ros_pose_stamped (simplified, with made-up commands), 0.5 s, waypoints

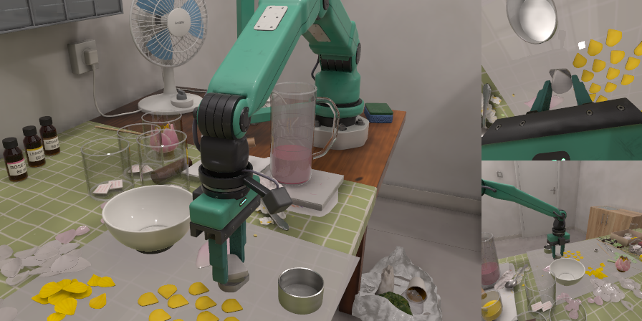R 447 -440 33, 0 0 -100, 67 -75 0, 39. Camera 942 -598 426, -86 31 -41, 35 94 -2
pose: {position: {x: 0.4474, y: -0.4402, z: 0.0333}, orientation: {x: -0.934, y: -0.357, z: 0.000, w: 0.001}}
gripper: {position: 0.0387}

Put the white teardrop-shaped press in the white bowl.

pose: {position: {x: 0.3866, y: -0.4779, z: 0.0960}, orientation: {x: -0.934, y: -0.357, z: 0.000, w: 0.001}}
gripper: {position: 0.0350}
